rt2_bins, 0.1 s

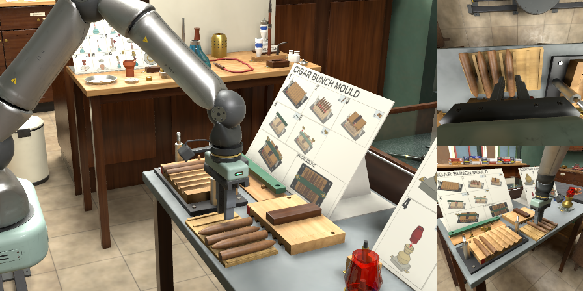R 487 -233 57, 0 0 -100, -5 100 0, 22. Camera 42 -1221 612, 37 86 -35, 92 -40 0

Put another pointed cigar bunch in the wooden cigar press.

0 128 128 122 128 128 128 203
